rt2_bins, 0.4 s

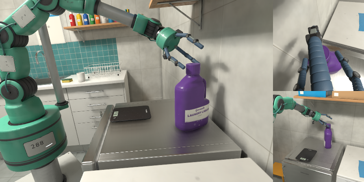R 799 507 304, 84 -18 -51, 7 -90 43, 100. Camera 1061 -97 381, -68 67 -30, 72 69 -9

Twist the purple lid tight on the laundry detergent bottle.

0 65 120 128 128 127 129 57
